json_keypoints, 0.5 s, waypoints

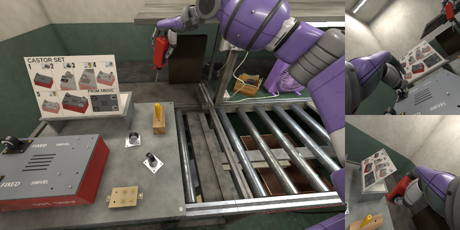R 614 -123 467, 27 22 -94, 72 60 35, 35, tips 18 20 125, 24 71 126, 6 70 126, -10 44 56. L 340 429 306, 70 -12 -71, -70 12 -71, 18, tips 15 -30 125, 21 -64 125, 4 -63 126, -12 -63 122. Base. Head -15 45. Camera 96 -23 647, 68 -19 -71, -27 -96 0
{"right": {"points": [582.1, -150.0, 579.3, 594.3, -139.9, 457.2, 634.2, -106.6, 476.5], "thumb": [18.3, 20.1, 124.5], "index": [23.5, 71.1, 125.7], "middle": [5.9, 70.1, 125.5], "ring": [-10.4, 43.6, 55.7]}, "left": {"points": [256.3, 443.3, 391.4, 326.5, 431.2, 292.9, 353.0, 426.5, 319.8], "thumb": [15.0, -30.4, 124.5], "index": [20.6, -63.6, 125.2], "middle": [3.6, -63.5, 125.6], "ring": [-12.2, -63.2, 121.8]}, "base": [0.0, 0.0, 0.000], "head": [-0.269, 0.786]}

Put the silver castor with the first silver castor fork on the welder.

{"right": {"points": [582.1, -149.2, 580.6, 599.7, -134.7, 461.0, 628.9, -110.3, 475.1], "thumb": [21.7, 60.1, 108.5], "index": [21.5, 50.4, 119.5], "middle": [5.3, 50.9, 117.5], "ring": [-10.4, 43.6, 55.6]}, "left": {"points": [255.9, 444.2, 391.1, 326.1, 432.0, 292.7, 352.7, 427.3, 319.6], "thumb": [15.0, -30.0, 124.5], "ring": [-12.2, -63.3, 121.9]}, "base": [-23.0, -73.4, -0.101]}
